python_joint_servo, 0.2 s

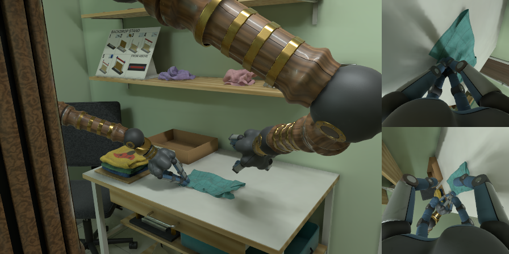R joints 87 63 -131 112 53 -6 -141, 603 -212 200, 63 62 -47, -73 27 -62, 60, tips 0 -39 179, 40 0 178, 0 40 178, -39 0 179. L joints 66 45 -128 98 11 -32 -98, 602 79 22, 53 -41 -74, 85 23 47, 0, tips 0 13 184, 7 3 182, -3 -6 182, -10 5 183. Torso joints 522. Base. Camera -357 -725 617, 76 59 -28, 61 -79 -4
right.servo_j([1.510, 1.099, -2.279, 1.950, 0.919, -0.106, -2.466])
right.gripper.move(0.060)
right.move_thumb(0.000, -0.039, 0.179)
right.move_index(0.040, 0.000, 0.178)
right.move_middle(0.000, 0.040, 0.178)
right.move_ring(-0.039, 0.000, 0.179)
left.servo_j([1.153, 0.793, -2.242, 1.702, 0.191, -0.556, -1.707])
left.gripper.move(0.000)
left.move_thumb(0.000, 0.013, 0.184)
left.move_index(0.007, 0.003, 0.182)
left.move_middle(-0.003, -0.006, 0.182)
left.move_ring(-0.010, 0.005, 0.183)
torso.move(0.522)
base.move(0.000, 0.000, 0.000)

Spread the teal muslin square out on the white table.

left.servo_j([1.149, 0.792, -2.240, 1.696, 0.194, -0.556, -1.707])
left.move_thumb(0.000, -0.022, 0.160)
left.move_index(-0.037, 0.000, 0.152)
left.move_middle(0.000, 0.037, 0.152)
left.move_ring(0.036, 0.000, 0.152)
